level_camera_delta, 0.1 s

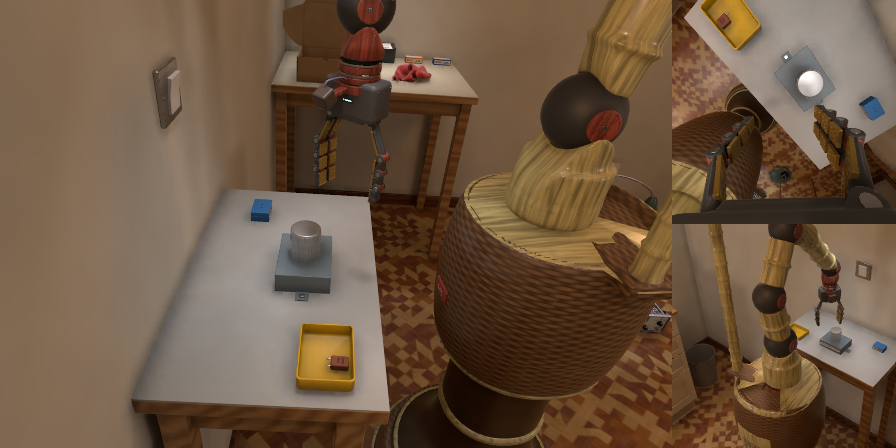R 45 371 693, -1 100 0, -80 0 60, 90. Camera 566, 3 55 84, 100 -6 0

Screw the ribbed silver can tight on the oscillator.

done
